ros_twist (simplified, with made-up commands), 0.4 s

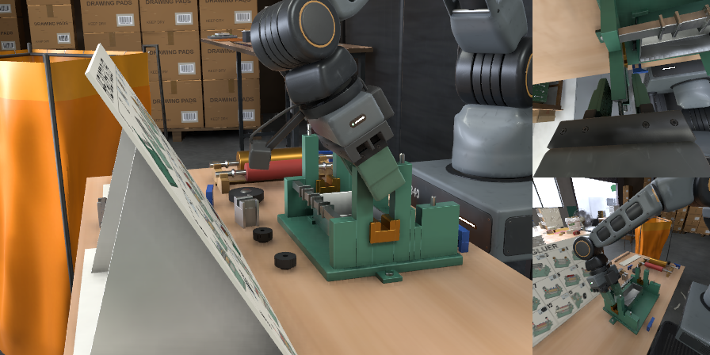R 395 284 113, -50 1 -87, 0 -100 -1, 33. Base. Camera 675 927 297, -22 -94 -25, -97 23 -3

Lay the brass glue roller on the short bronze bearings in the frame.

twist: {linear: {x: -0.007, y: 0.000, z: 0.029}, angular: {x: -0.02, y: -0.79, z: 0.00}}
gripper: {position: 0.033}
cmd_vel: {linear: {x: 0.000, y: 0.000}, angular: {z: 0.000}}
